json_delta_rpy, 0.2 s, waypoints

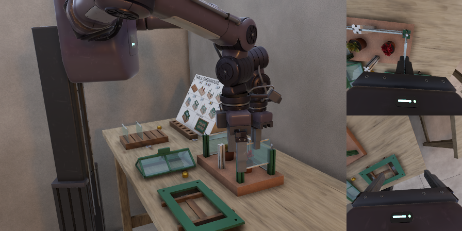R 408 -297 1081, 0 0 -100, 4 -100 0, 110. L 512 -5 994, -1 0 -100, 41 -91 0, 2. Base. Camera 308 -1023 1391, -6 96 -27, 100 4 -7

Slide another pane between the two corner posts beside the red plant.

{"right": {"position": {"x": -0.2, "y": -0.1, "z": 0.0}, "rotation": {"roll": -0.1, "pitch": 0.0, "yaw": 0.0}}, "left": {"position": {"x": 0.9, "y": 0.0, "z": -29.9}, "rotation": {"roll": -0.1, "pitch": -0.2, "yaw": 0.0}, "grip": 0.00}, "base": {"forward": 0.1, "left": -0.1, "turn_left": 0.0}}
